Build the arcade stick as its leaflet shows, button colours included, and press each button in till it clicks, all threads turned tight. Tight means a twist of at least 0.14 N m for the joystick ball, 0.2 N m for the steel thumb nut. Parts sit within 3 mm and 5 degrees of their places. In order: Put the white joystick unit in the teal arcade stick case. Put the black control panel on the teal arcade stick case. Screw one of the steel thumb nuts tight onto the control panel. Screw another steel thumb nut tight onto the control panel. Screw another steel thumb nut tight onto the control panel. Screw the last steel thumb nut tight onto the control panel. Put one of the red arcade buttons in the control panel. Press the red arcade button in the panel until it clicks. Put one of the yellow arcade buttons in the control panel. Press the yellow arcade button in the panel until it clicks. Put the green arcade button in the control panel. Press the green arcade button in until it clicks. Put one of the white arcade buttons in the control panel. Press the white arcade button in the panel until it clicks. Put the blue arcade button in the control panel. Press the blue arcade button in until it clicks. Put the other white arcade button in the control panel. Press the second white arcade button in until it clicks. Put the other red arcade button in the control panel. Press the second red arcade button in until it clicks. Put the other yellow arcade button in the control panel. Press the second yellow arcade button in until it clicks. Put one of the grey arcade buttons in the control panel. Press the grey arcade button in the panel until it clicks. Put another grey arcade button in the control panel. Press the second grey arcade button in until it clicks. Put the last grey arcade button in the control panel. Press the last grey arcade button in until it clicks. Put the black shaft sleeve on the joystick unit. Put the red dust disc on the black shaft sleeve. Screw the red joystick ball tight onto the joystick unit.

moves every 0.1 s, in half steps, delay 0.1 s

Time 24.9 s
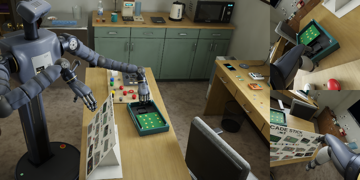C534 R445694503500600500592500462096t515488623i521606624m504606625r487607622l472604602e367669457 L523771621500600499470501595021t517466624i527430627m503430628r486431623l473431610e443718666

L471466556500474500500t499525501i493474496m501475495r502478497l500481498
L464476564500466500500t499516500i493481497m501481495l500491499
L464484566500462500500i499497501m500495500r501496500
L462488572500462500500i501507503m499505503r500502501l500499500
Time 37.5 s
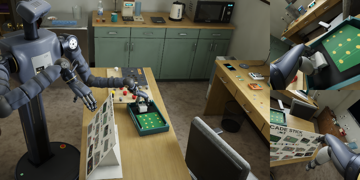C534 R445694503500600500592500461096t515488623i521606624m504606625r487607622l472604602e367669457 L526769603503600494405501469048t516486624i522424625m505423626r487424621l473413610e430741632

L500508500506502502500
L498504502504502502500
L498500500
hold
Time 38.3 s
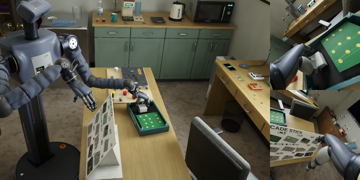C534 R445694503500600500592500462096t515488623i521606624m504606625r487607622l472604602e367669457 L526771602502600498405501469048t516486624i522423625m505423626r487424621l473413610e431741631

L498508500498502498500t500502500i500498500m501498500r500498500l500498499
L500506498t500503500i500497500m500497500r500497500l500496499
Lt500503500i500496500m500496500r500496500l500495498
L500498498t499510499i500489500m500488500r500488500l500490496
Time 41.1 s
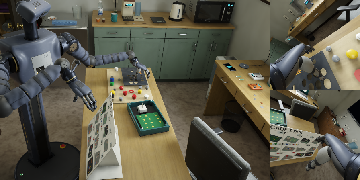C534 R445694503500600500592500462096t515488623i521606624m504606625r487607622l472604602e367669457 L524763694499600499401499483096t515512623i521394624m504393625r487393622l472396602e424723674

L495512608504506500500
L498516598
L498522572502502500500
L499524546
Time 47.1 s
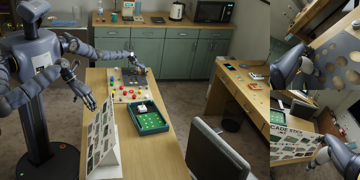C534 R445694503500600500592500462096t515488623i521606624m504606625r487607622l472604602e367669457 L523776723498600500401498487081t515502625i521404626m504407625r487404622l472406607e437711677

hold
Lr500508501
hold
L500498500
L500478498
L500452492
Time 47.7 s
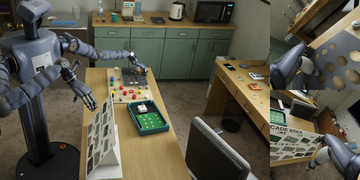C534 R445694503500600500592500462096t515488623i521606624m504606625r487607622l472604602e367669457 L523776723498600500401498487080t515501625i521404626m504409625r487405622l472407608e438711677

L499430478
L498418460
L498428440500498502500t500457496i500523501m501510499l500502501
L499446424500496502500
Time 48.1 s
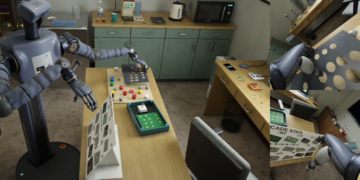C534 R445694503500600500592500462096t515488623i521606624m504606625r487607622l472604602e367669457 L523764718499600500401499487079t516501625i521404626m503411625r487406622l472406607e430713680

L499466412502496502500
L500478408502496502500t499458496l500503501
L498488406500496502500
L498492406500496502500
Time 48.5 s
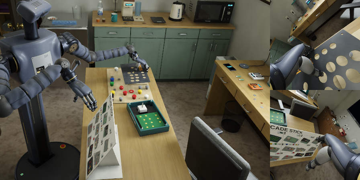C534 R445694503500600500592500462096t515488623i521606624m504606625r487607622l472604602e367669457 L523756701498600502401498484079t516501625i521404626m504411625r487406622l472406608e424719678

L500494404l500501500
L502492404500498502500
L504492406500496502500
L506492408500496502500
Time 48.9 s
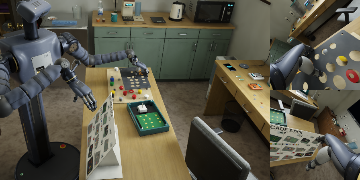C534 R445694503500600500592500462096t515488623i521606624m504606625r487607622l472604602e367669457 L523756681498600502402498481078t516501625i521404626m504411625r487406622l472406607e422724674

L508494406500496502500t498458496
L508494406
L512492407500498502500
L516492407500496502500
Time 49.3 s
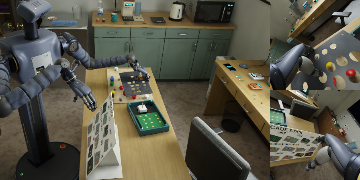C534 R445694503500600500592500462096t515488623i521606624m504606625r487607622l472604602e367669457 L524755661498600503402498478078t515501625i521404626m504411625r487406622l472406607e425727668

L518492407502496504500l501503501
L520494407
L522494409500498502500
L524494409500496502500
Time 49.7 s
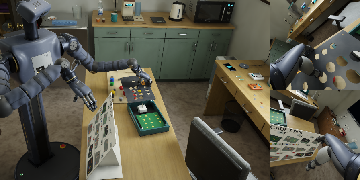C534 R445694503500600500592500462096t515488623i521606624m504606625r487607622l472604602e367669457 L528754641496600504403497476078t515501625i521404626m504411625r487406622l473406607e434729660

L525492411500496502500
L529492412500496500500
L529492412500496500500
L529492412502496502500
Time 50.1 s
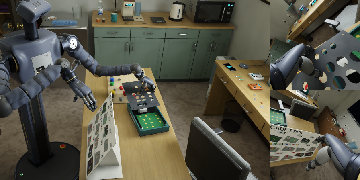C534 R445694503500600500592500462096t515488623i521606624m504606625r487607622l472604602e367669457 L534753622496600505404497473078t515501625i521404626m504411625r487406622l473406607e443729648

L531494412t499458497m500509499l499503501
L531494412500498502500
L529498412500496500500
L529502416502496500500
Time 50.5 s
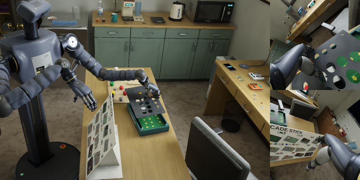C534 R445694503500600500592500462096t515488623i521606624m504606625r487607622l472604602e367669457 L540753603495600506405497470078t515501625i521405626m504411625r487407622l472406607e452727632

L522510433
L515514457
L505512480
hold
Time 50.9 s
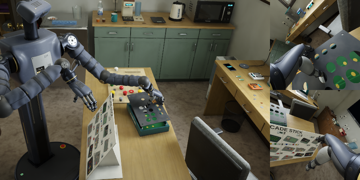C534 R445694503500600500592500462096t515488623i521606624m504606625r487607622l472604602e367669457 L545755589495600507405497468078t515501625i521405626m504411625r487407622l472406607e457724620

hold
hold
hold
hold
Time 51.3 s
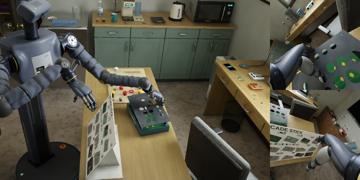C534 R445694503500600500592500462096t515488623i521606624m504606625r487607622l472604602e367669457 L546756589495600507405498468078t515501625i521405626m504411625r487407622l472406607e457724619

L498498502494500500500
L498500504488500497500
L498506504484500495500
L498514502486502495500
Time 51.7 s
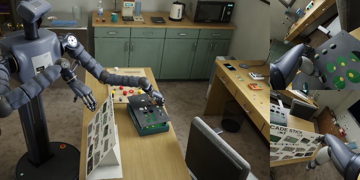C534 R445694503500600500592500462096t515488623i521606624m504606625r487607622l472604602e367669457 L546756589496600503405497469078t515501625i521405626m504411625r487407622l472406607e456725621

L498522502490502499500e491508515
L500524500
L500514502
Lt500459497r501506500
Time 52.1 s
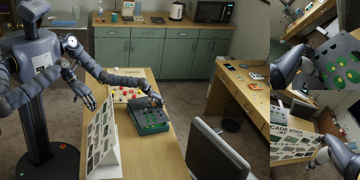C534 R445694503500600500592500462096t515488623i521606624m504606625r487607622l472604602e367669457 L546761589498600496405497470078t514501625i521405626m504411625r487407622l472406607e454727623

L498496500
hold
hold
hold
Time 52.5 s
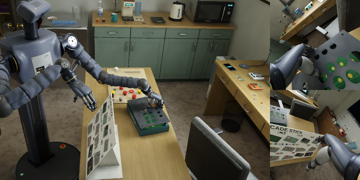C534 R445694503500600500592500462096t515488623i521606624m504606625r487607622l472604602e367669457 L546762589498600496405497470078t515501625i521405626m504411625r488407622l472406607e454727623

L500500500500500502500
L500504500500498504500
L500506500
L500504500
L498502500
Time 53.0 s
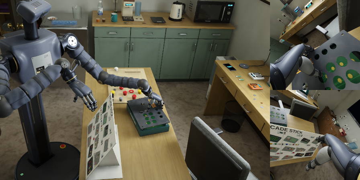C534 R445694503500600500592500462096t515488623i521606624m504606625r487607622l472604602e367669457 L546763589497600496405496469078t515501625i521405626m504411625r488407622l472406607e454727623

L498504500
L498504500
L498506500500500500500
Lt501459497r500506500l500503502
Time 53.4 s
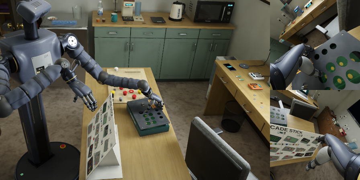C534 R445694503500600500592500462096t515488623i521606624m504606625r487607622l472604602e367669457 L546765589497600496405496469078t515501625i521405626m504411625r488407622l472406607e454727623

hold
L500496500
hold
L500498500500500500500t501469500i499516502m500506500r500505500l500503501
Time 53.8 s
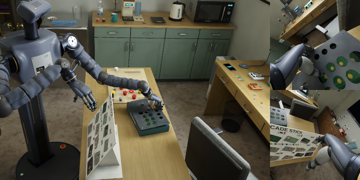C534 R445694503500600500592500462096t515488623i521606624m504606625r487607622l472604602e367669457 L546765589498600496405497469078t515501625i521405626m504411625r487407622l472406608e453728623

L498500500500500496500t500490501i500505501m500502500r500502500l500501500
L496502500502500496500t500501500i500499500m500499500r500499500l500499500
L498502500502500498500t500502500i500498500m500498500r500498500
Lt500502500i500497500m500497500r500496500l500499500
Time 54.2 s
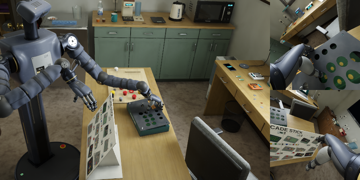C534 R445694503500600500592500462096t515488623i521606624m504606625r487607622l472604602e367669457 L546766589500600497405499469082t515504625i521403626m504410625r487406622l472406607e452728623

Lt500503500i500499501m500496500r500496500l500496498
L500500502t500504499i500496499m500487499r500492500l500491495
L502500502t500504499i500496499m500487499r500494500l500493496
L504500502500500498500t500501500m501489499
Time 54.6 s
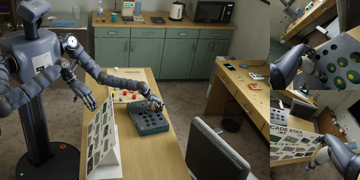C534 R445694503500600500592500462096t515488623i521606624m504606625r487607622l472604602e367669457 L546766589500600497405499469093t515508624i521400626m504401625r487399622l473402606e452728623

L504504502i500499500m500498500
L504508502m500502500l499497499
L504508500
L504508500m500502500
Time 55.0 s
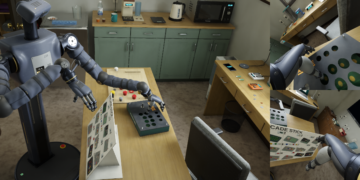C534 R445694503500600500592500462096t515488623i521606624m504606625r487607622l472604602e367669457 L547767589501600497405500469096t515509624i521397625m504396625r487397622l473400604e453728623

Lm500501501
L500500502
L498484500
L498464500
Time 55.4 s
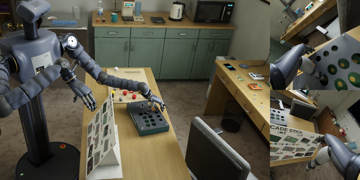C534 R445694503500600500592500462096t515488623i521606624m504606625r487607622l472604602e367669457 L547767589501600497405500469096t515510624i521398625m504397625r487397622l472398604e453728623

L498446500
L498440500
L498448498
L500462500
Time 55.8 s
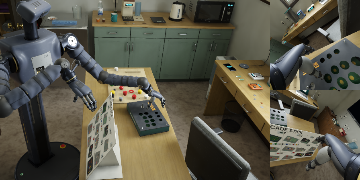C534 R445694503500600500592500462096t515488623i521606624m504606625r487607622l472604602e367669457 L547757589501600497405500469096t515509624i521398625m504397626r487397622l472398604e454727623

L502480500
hold
L500500500
hold
hold
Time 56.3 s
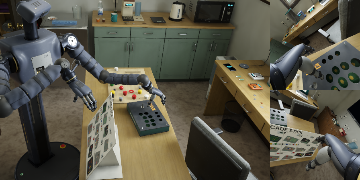C534 R445694503500600500592500462096t515488623i521606624m504606625r487607622l472604602e367669457 L547753589501600497405500469096t515509624i521398625m504397626r487397622l472398604e456726623

Li500499500r500501500
Lt500501500i501498500m501499500r500519499l501508504
Lt500503499i502497499m502498500r501550485l504536504
Lm502497500r502558460l507560485
Lt500502499r502541448l506554457
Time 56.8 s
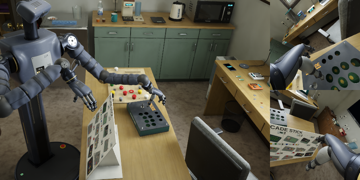C534 R445694503500600500592500462096t515488623i521606624m504606625r487607622l472604602e367669457 L547753589501600497405500469096t515511624i523396625m505396626r488432616l474420610e455726623

Li501499500r501516460l502527454
Lr501502481l500504470
Lt500501500
Ll501499497
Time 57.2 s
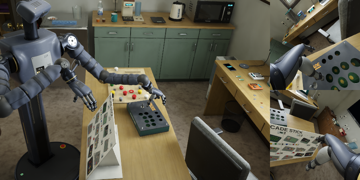C534 R445694503500600500592500462096t515488623i521606624m504606625r487607622l472604602e367669457 L547753589501600497405500469096t515512623i524395624m506394626r490460567l478461562e455726623

Lr500500499l501500498
hold
L498498504t500496502i500505501m500504500
L487492519t500488502i500512501m500511500
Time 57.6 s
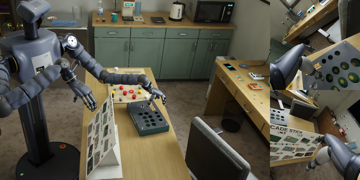C534 R445694503500600500592500462096t515488623i521606624m504606625r487607622l472604602e367669457 L547753589501600497405500469096t515512623i524395625m506394626r490460566l479461560e455726623

L472488538500498500500t500489501i500511500
L456494563500492500500t500487500i500507499m500511500
L445502579500486502500t500490500i500507499m500511500
L438506588500484502500t500489500i500511500m500511500e452522567
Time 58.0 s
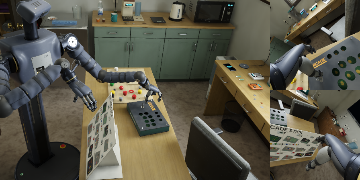C534 R445694503500600500592500462096t515488623i521606624m504606625r487607622l472604602e367669457 L540752599501600497406500466076t515498624i524408625m506407626r490460566l479461560e451729629

L436508588500484502500t500487500i500512500m500512500e446520569
L438510590502484502500t500489500i500512500m500512500e442518567
L438512588502486502500t500497500i500502500m500503499
L438512588502486502500t501484498i499508499m500509498r500499498l500499498
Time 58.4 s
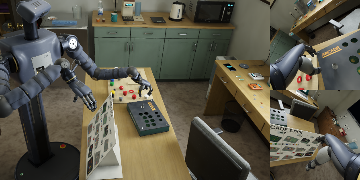C534 R445694503500600500592500462096t515488623i521606624m504606625r487607622l472604602e367669457 L527753618501600498411500455048t515484625i524422626m506422626r490460566l479461560e440733644

L436512590500486500500t500498500i500502500m500502500r500499500l500499500
L436512590500486500500t501491498i500507499m500507499r500500499l500500499
L436512588502486502500t499505501i501499501m500499501r500500501l500500501
L438510588502486502500i500499500
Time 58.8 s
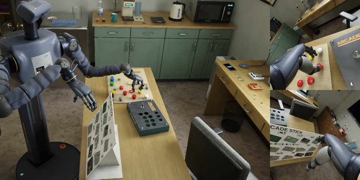C534 R445694503500600500592500462096t515488623i521606624m504606625r487607622l472604602e367669457 L514756637501600498416500446035t516477624i523427625m506427625r490459565l478461559e425736655

L438510588502488502500r500500501e427494540
L438512588502488502500t500502500i500499500e426492536
L438512588502486500500e426492528
L438512588500486500500e425492521
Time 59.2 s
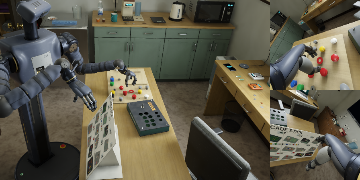C534 R445694503500600500592500462096t515488623i521606624m504606625r487607622l472604602e367669457 L501758656500600499421500438042t515482625i523425625m506425625r490460566l478461560e409735663

L438510588500486500500e427490518
L438510588502486502500e431488514
L438512588502486502500e433486510
L438512588502486500500e435484508
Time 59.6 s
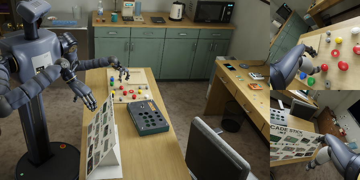C534 R445694503500600500592500462096t515488623i521606624m504606625r487607622l472604602e367669457 L488760675500600499428499431042t515482624i524425626m506425625r490460566l478461560e393733667

L436512590502486500500
L436512590500486500500
L438512588500484500500
L441514585502484502500
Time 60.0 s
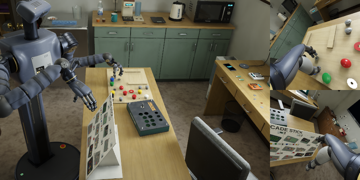C534 R445694503500600500592500462096t515488623i521606624m504606625r487607622l472604602e367669457 L474763695500600499436499423042t515482624i524425626m506425625r490460566l478461560e380730668

L445516577502486502500
L458520558e472486502
L474520538502496500500e480490503
L487514519
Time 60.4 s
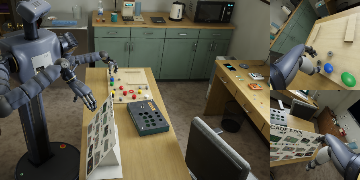C534 R445694503500600500592500462096t515488623i521606624m504606625r487607622l472604602e367669457 L464767709500600500442499419042t515482624i524425626m506425625r490460566l478461560e373727669

hold
hold
hold
hold
L500518500t500495500i500505500m500504500
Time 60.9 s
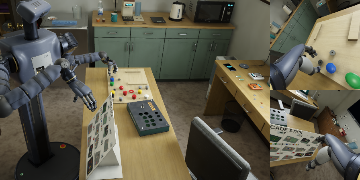C534 R445694503500600500592500462096t515488623i521606624m504606625r487607622l472604602e367669457 L463768711500600500442500418042t515482624i524425626m506425625r490460566l478461560e371726669

L498536500498500498500m500505500
L498540500t500495500i500506500m500505500
L498530500500500500500t500495500i500506500m500505500
L500518500t500496500i500506500m501505500
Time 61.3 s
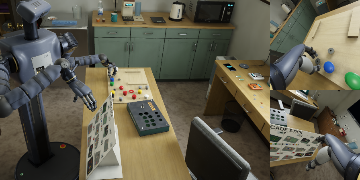C534 R445694503500600500592500462096t515488623i521606624m504606625r487607622l472604602e367669457 L463774711500600499442500418032t515477624i524430626m506430625r490460566l478461560e371728667

L500510500t500496500i500506500m501505500
Lt500496500i500506500m500505500
Lt500495500i500506500m500505500
L500500500t500495500i500504500m500505500
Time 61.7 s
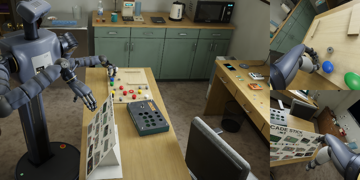C534 R445694503500600500592500462096t515488623i521606624m504606625r487607622l472604602e367669457 L463776711500600500442500418021t515473625i524437626m506436626r490460566l478461560e372728666

Lt500500499i500501500m500505500
Lt500501499i500500499m500506499
Lt501492498i499506498m500503498r500500499l501500499
Lt501484497i499509498m500503498r500500497l501500498
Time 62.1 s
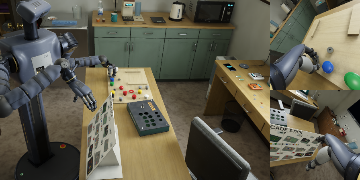C534 R445694503500600500592500462096t515488623i521606624m504606625r487607622l472604602e367669457 L463776711500600500442500418019t515474624i524438626m506441626r490460566l478461560e372728666

L498500498t501485497i499507498m500501498l501500497
Lt501486497i499508498m499503499r500500497
L500502500t502487496i498509497m499505498r500500497l501500498
Lr500500497l501500498
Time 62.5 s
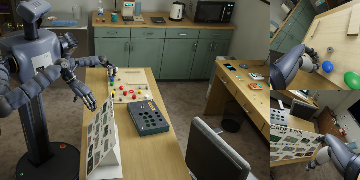C534 R445694503500600500592500462096t515488623i521606624m504606625r487607622l472604602e367669457 L463776710500600500442500418016t514470624i525438626m506439625r490460563l479460557e372729666

Lt503487496r500500497l500500498
L500488498t503485496i498510497m500505498r500500497l500500498
L503464490l500500498
L512444471500506500500r500499497l500499498
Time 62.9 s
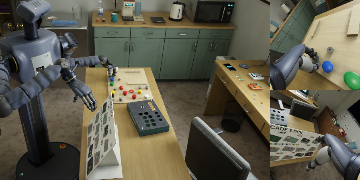C534 R445694503500600500592500462096t515488623i521606624m504606625r487607622l472604602e367669457 L463775710500600500442500418016t514470624i525439626m506440625r490460559l479460554e372728666

L524440443500514500500t503484496l500499498
L531452420500522500500
L538468406500528500500t503483495i497512496m500506497r499499499l500499498
L540482398500530500500t502482495e516502505
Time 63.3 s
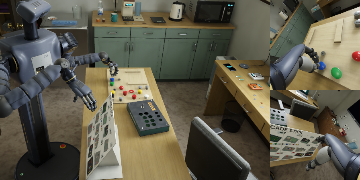C534 R445694503500600500592500462096t515488623i521606624m504606625r487607622l472604602e367669457 L468764697500600500433500426016t515470624i525438626m506440625r490459557l479459552e372728667

L543490394500530500500r500499499l500499499
L541494394498530500500r500498499
L542494396498530500500
L542492396500528500500
